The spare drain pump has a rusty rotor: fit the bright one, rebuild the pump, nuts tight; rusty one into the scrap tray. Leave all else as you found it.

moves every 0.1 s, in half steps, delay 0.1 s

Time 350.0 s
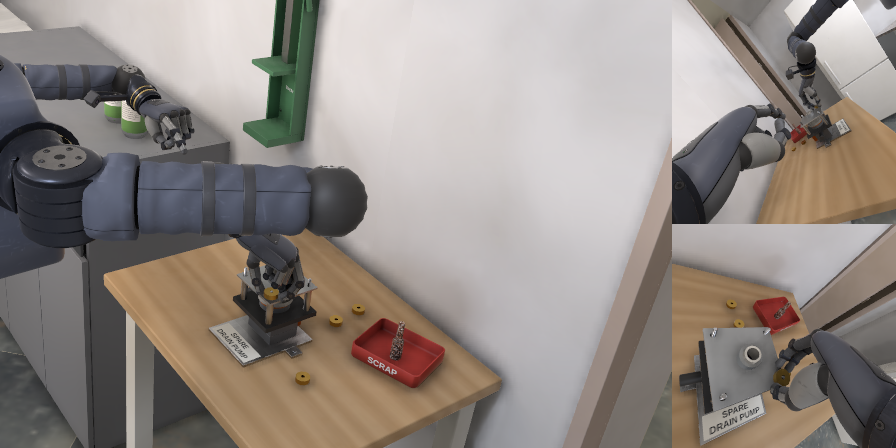C530 R496708548500600500600500503024t515527624i524566625m505567625r490543556l478542551e513630488 L440692630543577453448564557000t532422595i529391621m506460564r490462559l478463555e340666633

R499500497500394500500t499501499m500499500
R499500497500394500500
R499500497500396500500
R501500498500396500500
R501502498502400501500e487452467
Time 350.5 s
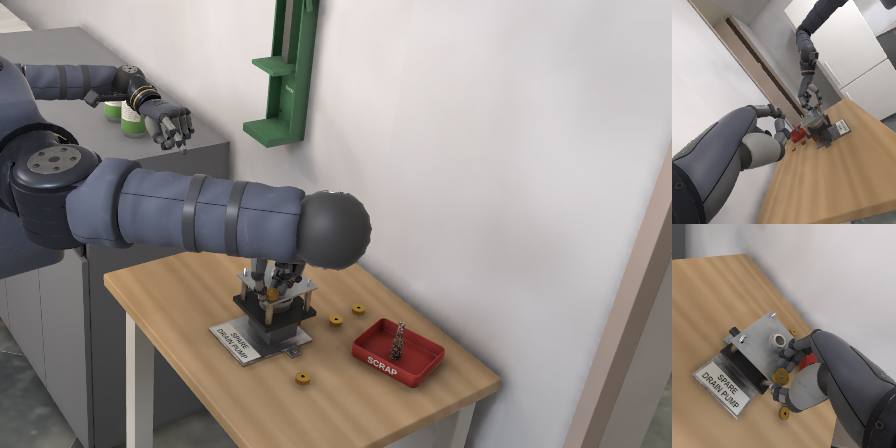C530 R496709547500600499543501590023t514528623i524566625m505566625r490543556l478542551e513624459 L440692630543577454448564557000t532422595i529391621m506460564r490462559l478463555e340666633

R502500501503426502500t500499500
R503498502502454501500
R502498501500468500500
R502500501500470500500t500501500e497468522
R501500498500470500500e498486513
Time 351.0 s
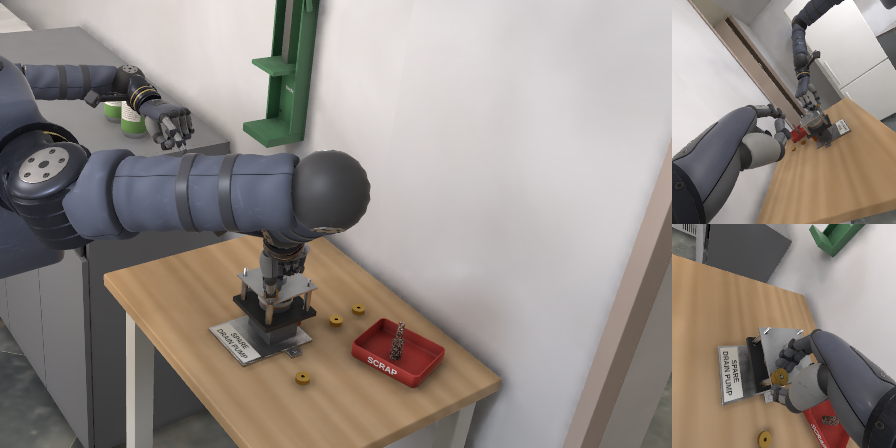C530 R496708548500600500498500600025t514526623i524566625m505566625r490543556l478542551e511613461 L440692630543577454448564557000t532422595i529391621m506460564r490462559l478463555e340666633

R501500498500470500500e500496507
R502500501500470500500e503514495
R501500503500464500500
R500500500500456500500e507574468
R501500498500452500500e505578475
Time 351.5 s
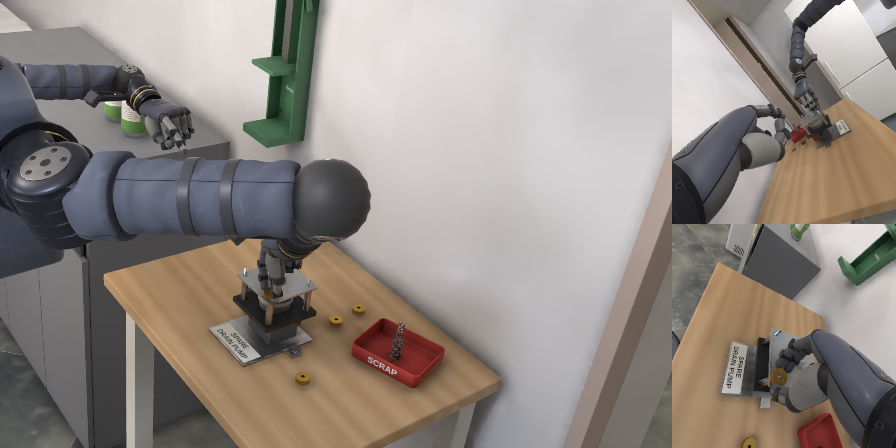C530 R496709548500600500468501595025t515526624i524566625m505566625r490543556l478542551e512615461 L440692630543577454448564557000t532422595i529391621m506460564r490462559l478463555e340666633

R501500498500452500500e504564491
R500500500500440500500e506558509
R499500502500416500500i500501500m500501500r500499502l500499501
R499502502500398500500t500499500m501501500r500498504l500498504
R499500502500394500500t500499501i500502501r500499503l500499503e509516589
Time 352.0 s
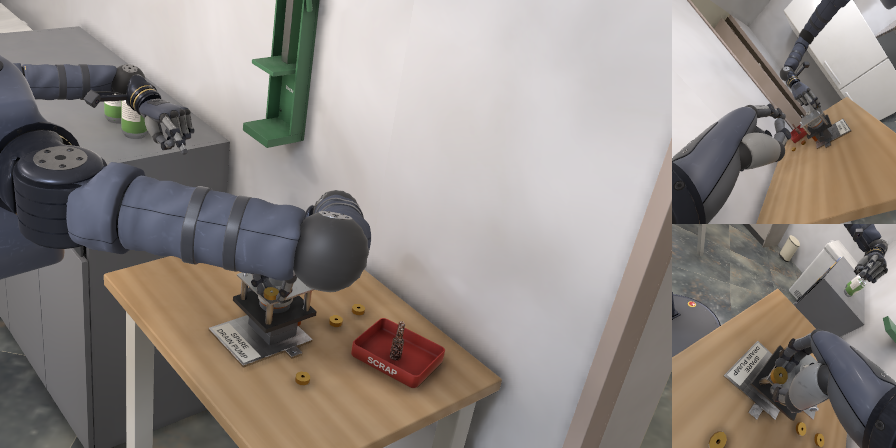C530 R497709548500600500413500549025t514527624i524566625m505567625r490542557l478541552e514634465 L440692630543577454448563557000t532422595i529391621m506460564r490462559l478463555e340666633

R500500500500394500500m501501501r500499506l501499505
R498500499500394500500r500499505e500502592
R498502499498394499500t501499500m500501500r500500504l500500503
R502498501499394497500r500500502l500500502e490490592
R502498501499394497500r500500502e485474585
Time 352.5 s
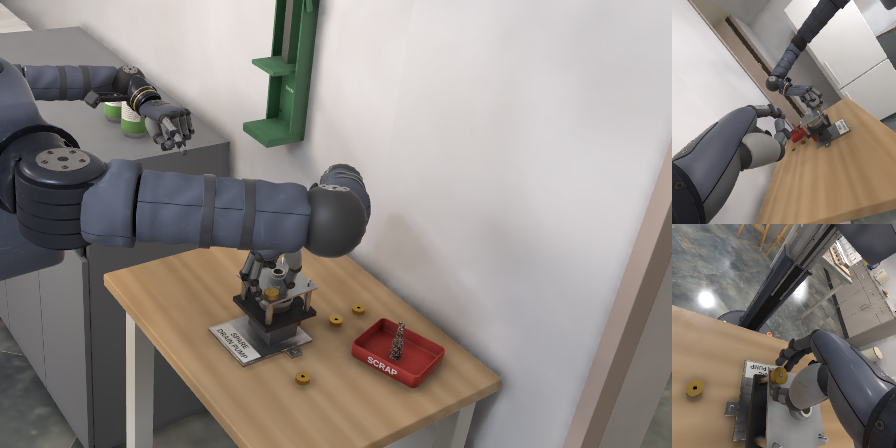C530 R496709548499600501407499462027t515526624i524568626m506568625r490541564l478540557e514636485 L440692630543577454447564557000t532422595i529391621m506460564r490462559l478463555e340666633

R501500498499394497500
R499500497499394497500l501500501e485484557
R501500498499394497500r500499501
R503500499498394499500e488480535
R499500497498396499500l500499501
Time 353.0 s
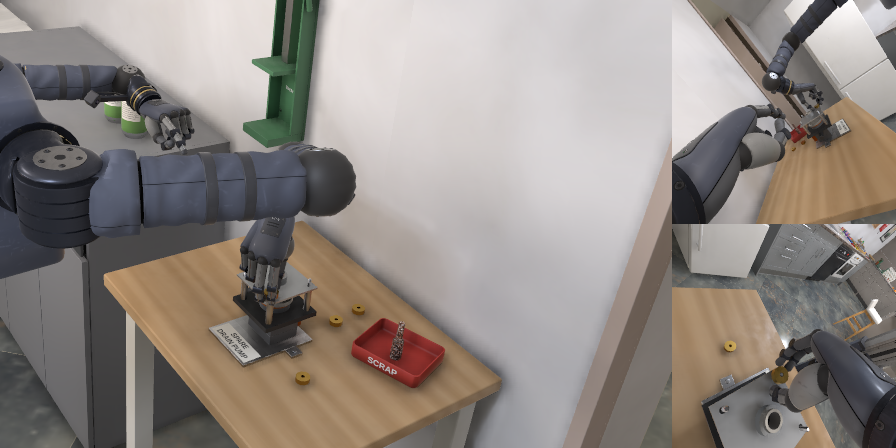C530 R496708548500600500482500402028t515525624i524568626m506568625r490540566l479540559e510631502 L440692630543577453448564557000t532422595i529391621m506460564r490462559l478463555e340666633

R498498496499422497500e501508498
R498498496499464497500
R502502497500492500500
hold
hold
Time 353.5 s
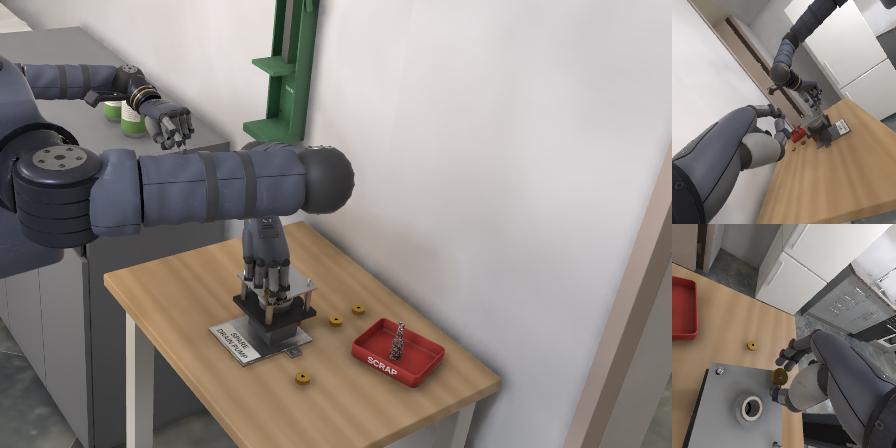C530 R497708547501600500528500404028t515525624i524568626m506568625r490540566l479539560e510631503 L441692630543577454448564557000t532422595i529391621m506460564r490462559l478463555e340666633

R499500502500502500500t500505500i500494500m500496500e501514496 Le502500501
R501500503500504500500e502524494
R502500501500508500500i500494499m500496500e500510500
R501500503502520501500i500498499m500501500e498496506
R501500503502554501500t501507498i499496499m500497499r500501499l500500499e499494504
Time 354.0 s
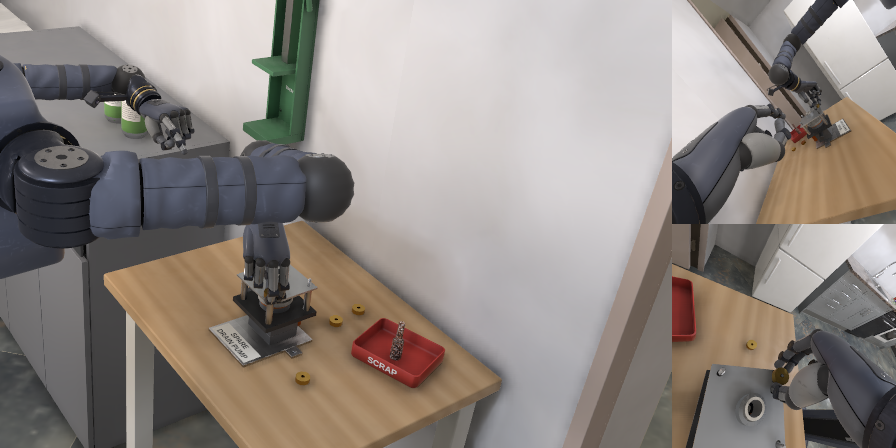C530 R497708547500600500523500403020t515529624i524563625m506565625r490540566l479539560e510633503 L441692630543577454448564557000t532422595i529391621m506460564r490462559l478463555e340666633

R499500502500586500500t501515495i498492497m500493497r500500497l501500497
R499500502500602500500t502516495i498490497m500491497
R497500501502606501500t501511497i498491498m500493498r500500497l501501497e511518464
R497498501502606501500t501512496i498490497m500492497r500500497l501500497
R497500501502604501500t501514496r500500497l500500498e514508441
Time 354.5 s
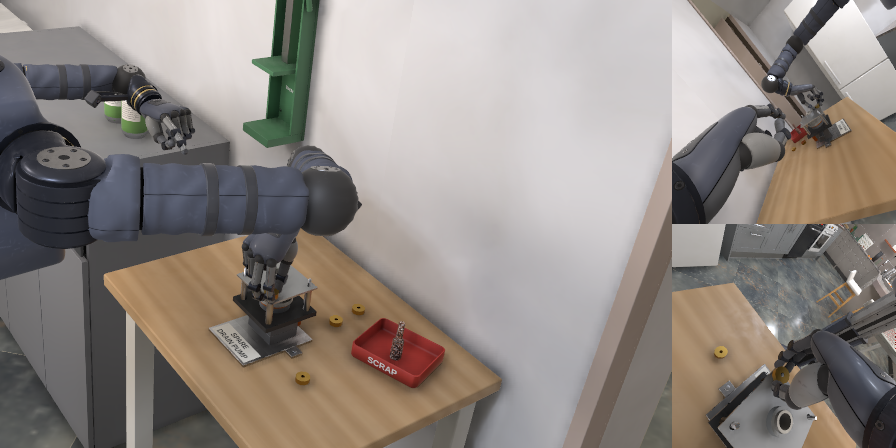C530 R497709547500600500434500425017t516531624i524563626m506565625r490540562l479540556e512637496 L441692630543577454448563557000t532422595i529391621m506460564r490462559l478463555e340665633

R498500503500604500500t501517494i498489496m500491496r500500497l500500498
R498498503500606500500t501518494r500500497l500500498
R499498502502606501500l500501498
R501498503503604499500t500518494m499492497r500501498l500501498
R499498504501604498500e497494406
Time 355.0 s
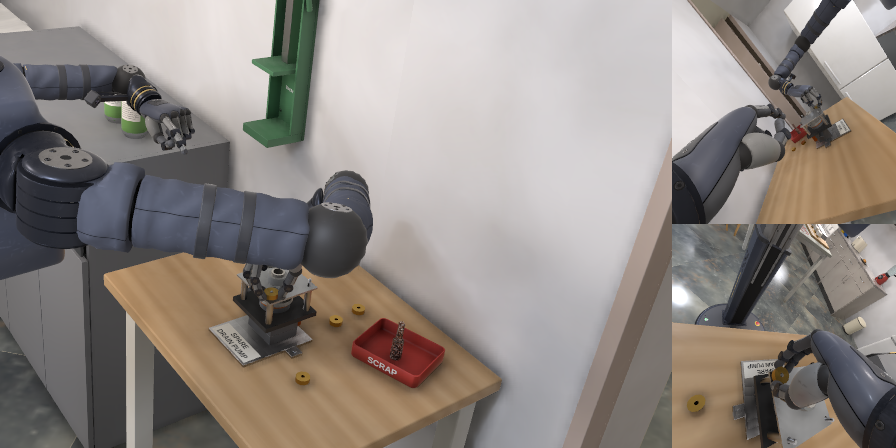C530 R497709547500600499400500505017t516531624i524562625m506564624r491540558l479540553e514639478 L441692630543577454448564557000t532422595i529391621m506460564r490462559l478463555e340666633

R499498504503604499500
R499498504503598499500r499501499l500501499
R501498506501592498500e488478436
R501498506501580498500
R501498506503566499500m500494498r500501499
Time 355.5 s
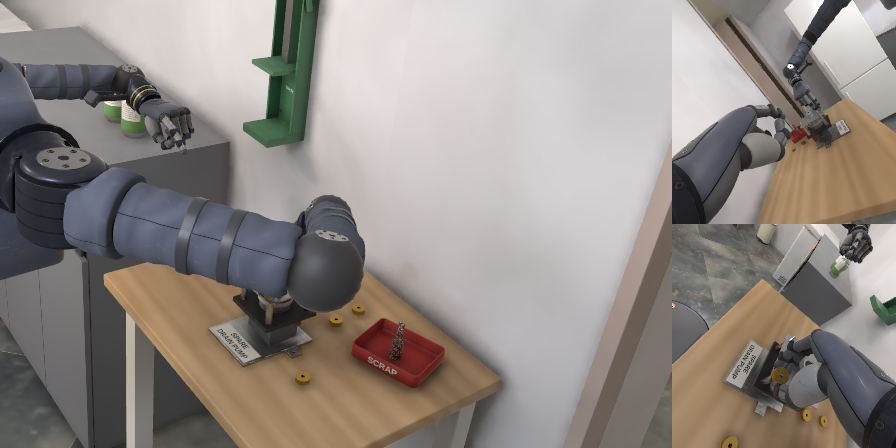C530 R496709547500600499444501583017t516531624i524562625m506563624r490541557l478541551e512636456 L440691630543577454448564557000t532422595i529391621m506460564r490462559l478463555e340666633

R502498504501558498500
R502498504501554498500e498478489
R501498506501554498500
R499498504501556498500
R501498503499556497500
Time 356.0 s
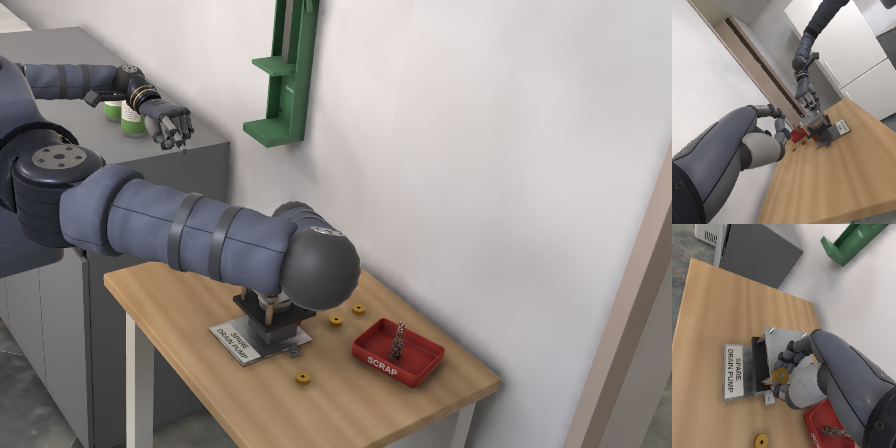C530 R496709547499600499496500600017t515530624i524561625m505563624r490542556l478541551e511631450 L440692630543577454448564557000t532422595i529391621m506460564r490462559l478463555e340665633

R502498504499558497500
R502498504499570497500e505522521
R502498504499584497500
R502498504499594497500
R503498502499600497500
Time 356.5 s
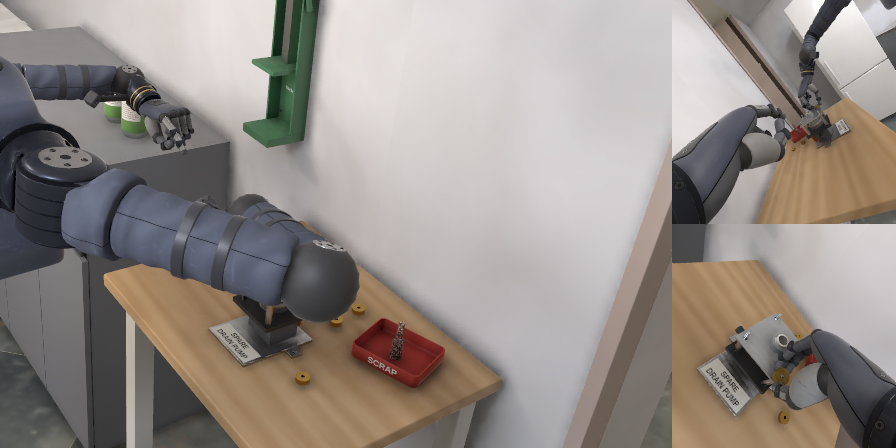C530 R496709547498600500567501575017t514531624i524561625m505563625r490542556l478541551e512640457 L440692630543577454448564557000t532422595i529391621m506460564r490462559l478463555e340666633

R503498502499604497500e511534600
R503498502498606496500
R503498502497608498500e497530610
R502498501497608498500e495500609
R502498501497606498500e493470605
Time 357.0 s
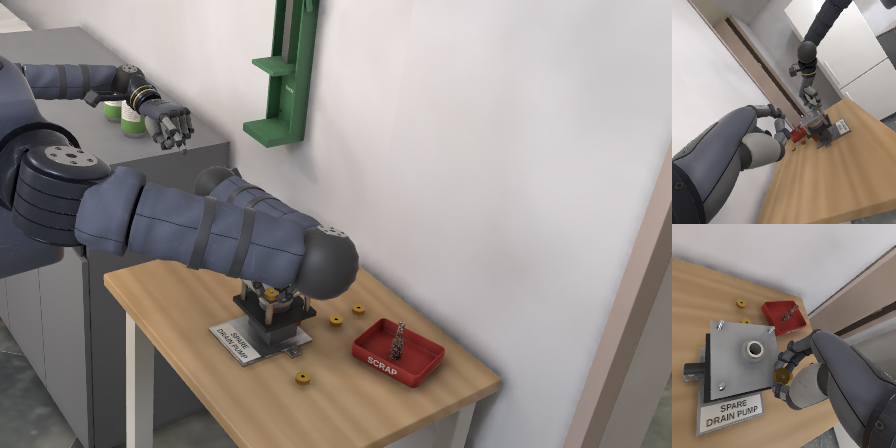C530 R496709548498600501599502484017t513531624i524561625m505564625r490542556l478541551e513647484 L440692630543577454448564557000t532422595i529391621m506460564r490462559l478463555e340665633

R502498501497604498500e491450594
R500498500497574498500e492462560
R500498500498532499500
hold
hold
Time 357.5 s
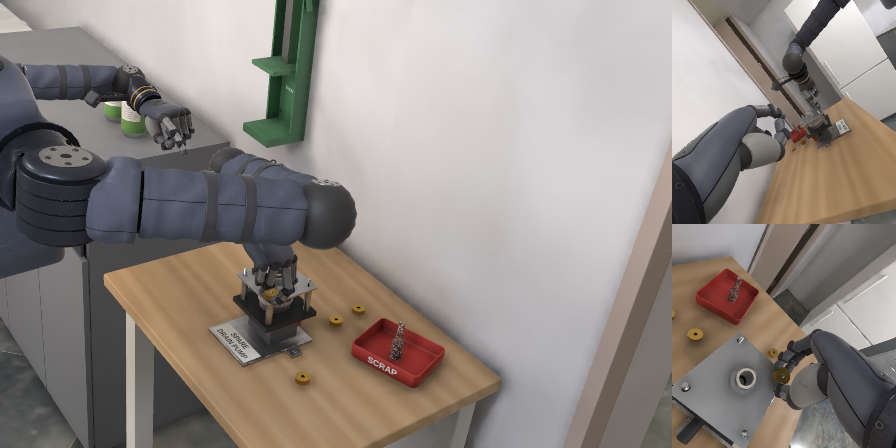C530 R496709548499600501577501436016t513532624i524561625m505564625r490542556l478541551e511640496 L441692630543577454448564557000t532422595i529391621m506460564r490462559l478463555e340666633

R500498500498488499500t504516495i498491497r500501499e501478506
R500500500498472499500t502507498i499496499m500497499e502462504
R500500500500440500500t499500500i500501500m500501500r500499500
R501498498500410500500t499498500i500502500m500502500r500499500e512464455
R501500498500396500500t499497500i500503500m500503500
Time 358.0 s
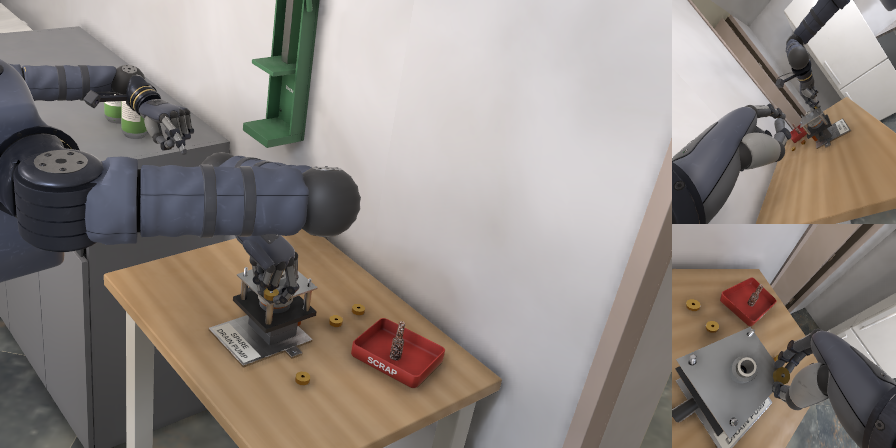C530 R496709548500600500593500464019t513530624i524563625m505565625r490542556l478541551e512634495 L440692630543577454448564557000t532422595i529391621m506460564r490462559l478463555e340667633

R501500498500394500500t500497500i500503500m500503500
R501500498502396501500m500501500
R501500498502396501500e500478398
R501500498503394499500
R501498498503394499500
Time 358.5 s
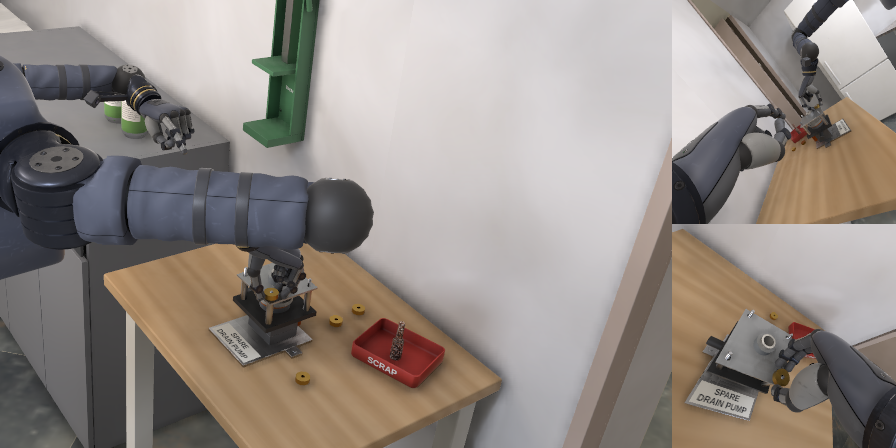C530 R496709548500600499581501559026t513526624i524566625m505568625r490542556l478541551e514627473 L440692630543577454448564557000t532422595i529391621m506460564r490462559l478463555e340666633

R501500498500398500500
R500500500500402500500t499501499
R501498503502426501500t500500499i500501500r500499502l500499501e492448497
R503498502502456501500t501499500i500502500m501500500r500501504l500499503
R502500501502468501500r500499505
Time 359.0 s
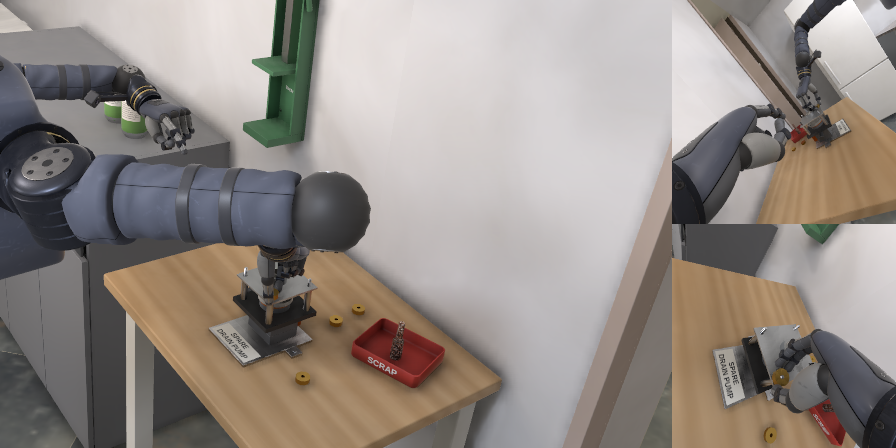C530 R496709548500600500507500600026t513526623i524567625m505567625r490541558l478541552e511615460 L441692630543577454448564557000t532422595i529391621m506460564r490462559l478463555e340666633

R503500499500470500500t501500501m501501500e497468522
R503500499500472500500r500499503l500500502e498484513
R502500501500472500500m500502500e500496507
R502500501500470500500m500502501e502512497
R501502503500462500500l501500501
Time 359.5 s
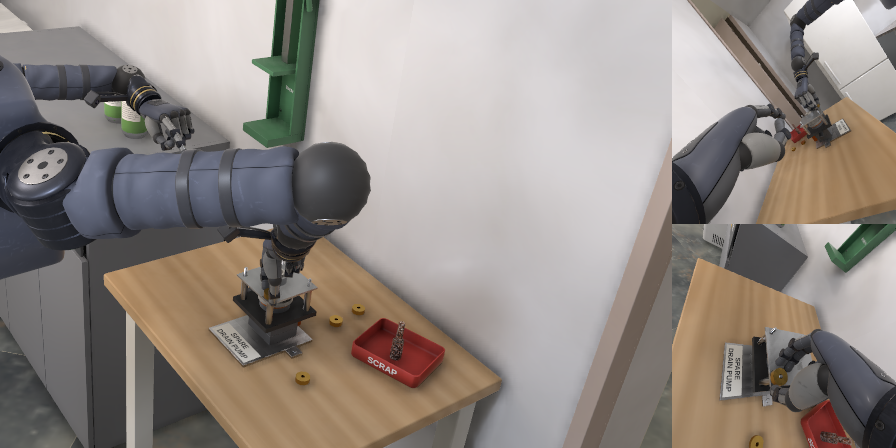C530 R497709548500600500480500598027t514525624i524568625m506567625r490541562l478540555e511612462 L440692630543577454448564557000t532422595i529391621m506460564r490462559l478463555e340666633

R500502500500456500500m500502501e507574468
R499502497499452502500m500503501e506576477
R499502497500452500500l500499501e505564493
R500500500500442500500m500499500r500500502e506560509
R500500500498418499500m500499500l500499502
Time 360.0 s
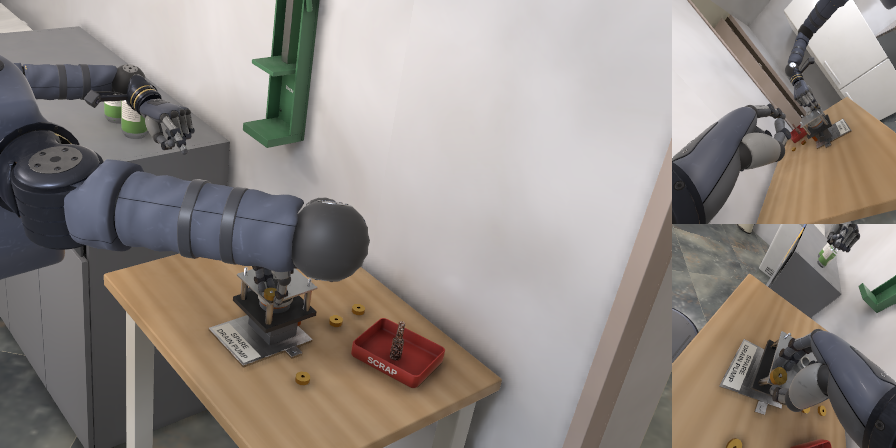C530 R497709548500600500438500578028t514526624i524568625m506569626r490541563l478539557e513630458 L441692630543577454448564557000t532422595i529391621m506460564r490462559l478463555e340665633

R499500502500400500500r500500502
R499500502500396500500r500500502l500500502e509518582
R500502500500394500500
R500500500500394500500e500502599
R498498499498394499500l501500501
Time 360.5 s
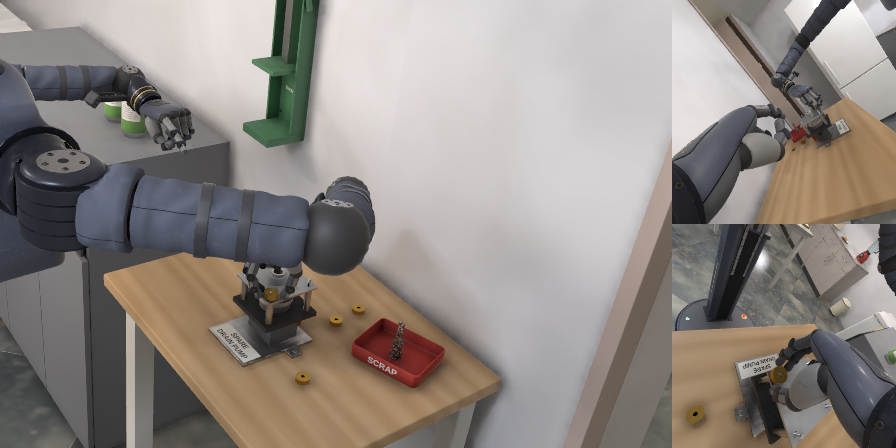C530 R497709548499600501400499503028t514526624i524568625m506568626r490540566l478539559e515636475 L441692630543577454447564557000t532422595i529391621m506460564r490462559l478463555e340666633

R498500499499394497500e490492592
R501502498499394497500e486484583
R503500499499394497500
R503500499499394497500e485480557
R501500498499394497500
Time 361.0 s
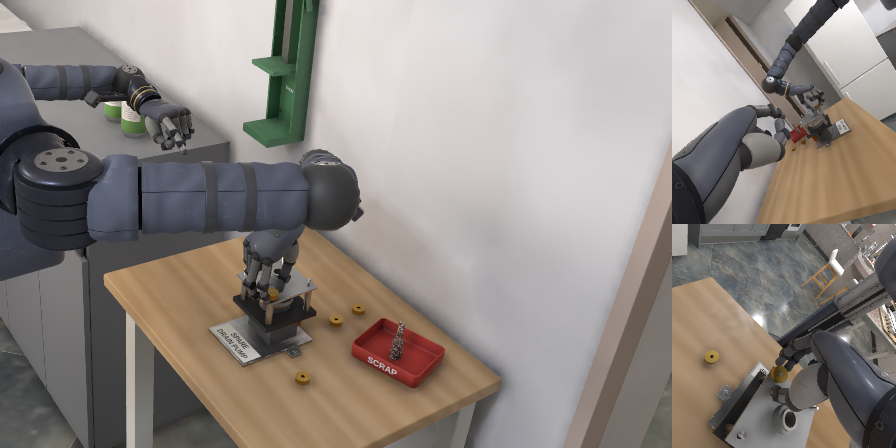C530 R496709548499600500452500412028t514526624i524568625m506568626r490540566l479539560e511632500 L441692630543577454447564557000t532422595i529391621m506460564r490462559l478463555e340666633

R501498498499408497500e488476535
R500500500498436499500i499500500
R500500500500458500500
R501500498500468500500
R501500498501468498500
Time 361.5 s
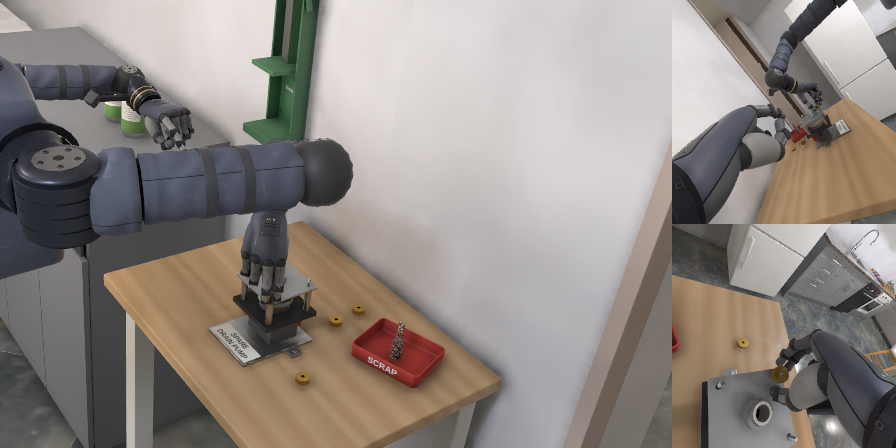C530 R496709548500600500506500400028t514526624i523568625m506568626r490540566l479539560e509629505 L440692630543577453448564557000t532422595i529391621m506460564r490462559l478463555e340666633

R498502499500468500500e501508498
R497500501500474500500e506558480 Le502498501
R501500498e508562474
Re502528489
hold
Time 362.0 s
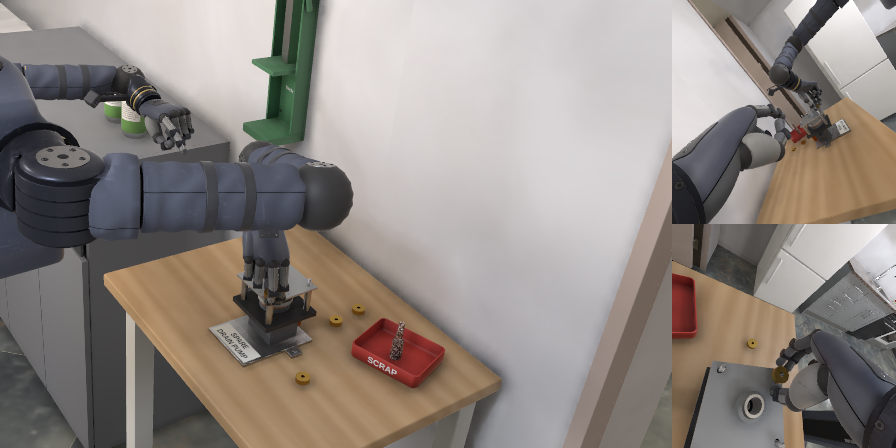C530 R497709548500600500527500404028t514526624i523568625m506568626r490540566l479539560e510637502 L441692630543577454448564557000t532422595i529391621m506460564r490462559l478463555e340665633

hold
hold
hold
R500500500500502500500t501505500i500496500m500494500
R500498500500504500500e499490504
